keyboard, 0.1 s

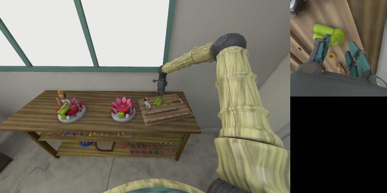R 149 597 824, 1 100 0, 50 0 87, 50. Base. Head -19 38. Camera 703, 0 61 79, 100 0 0

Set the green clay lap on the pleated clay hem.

> f4 s1
